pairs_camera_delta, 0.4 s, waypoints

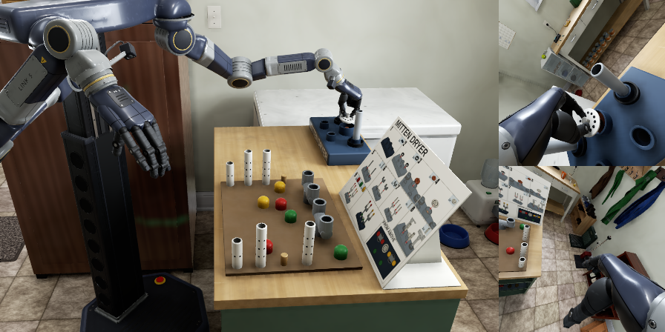R -203 -14 827, -1 88 48, 86 26 -45, 96, tips 15 -12 123, 21 106 124, 4 106 125, -13 107 122, -28 104 102. L 371 -195 1671, 0 77 64, -100 -6 7, 2, tips 15 -35 124, 16 -58 125, 7 -45 63, -10 -42 56, -22 -42 51. Base. Camera 756, 1 -88 -48

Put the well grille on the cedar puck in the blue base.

R: position x=-1 y=+0 z=+0 rotation rx=+0.1 ry=+0.0 rz=+0.0 | L: position x=+3 y=+8 z=+7 rotation rx=+0.5 ry=+0.1 rz=-0.3 grip=-2 thumb thumb_x=+2 thumb_y=-15 thumb_z=-5 index index_x=+3 index_y=+14 index_z=-5 middle middle_x=+0 middle_y=+0 middle_z=+0 ring ring_x=+0 ring_y=+0 ring_z=+0 little little_x=+1 little_y=+1 little_z=+1 | base forward=+0 left=+0 turn_left=+0.0
